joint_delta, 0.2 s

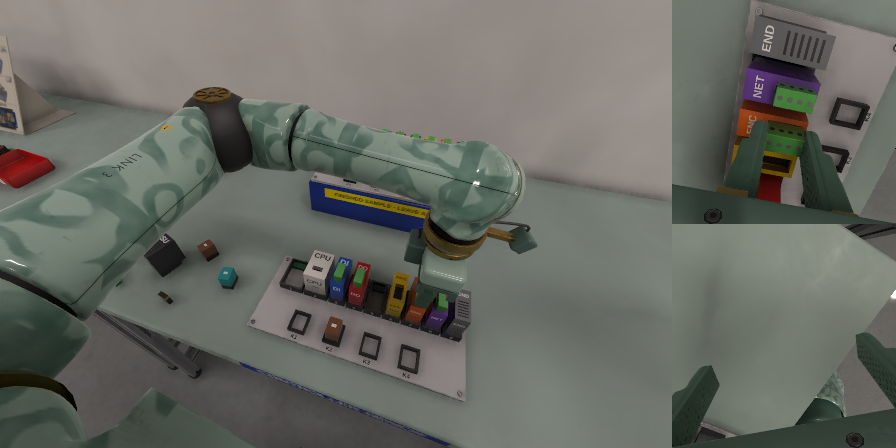R joints 124 73 -97 92 149 -136 115, 452 -469 251, 0 0 -100, -70 -71 0, 110. L joints 98 10 -93 101 124 -107 39, 411 -17 99, -1 1 -100, -100 -6 1, 27. Torso joints 296. Base. Head 22 47. Camera 157 29 481, 64 26 -73, 37 -93 0

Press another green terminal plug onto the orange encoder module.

R499499500498499501498500 L491500496498488504497473 B500500500
